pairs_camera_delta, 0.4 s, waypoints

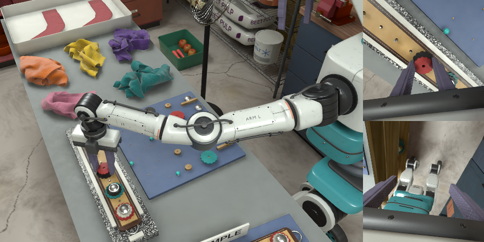R 418 -362 1274, 6 89 45, 83 -29 47, 128. L -241 148 1077, -1 71 70, 98 15 -14, 41. Base. Camera 923, 0 -71 -71

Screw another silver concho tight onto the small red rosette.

R: position x=+0 y=+0 z=+0 | L: position x=+0 y=+0 z=+0 grip=+12 | base forward=+0 left=+0 turn_left=+0.0
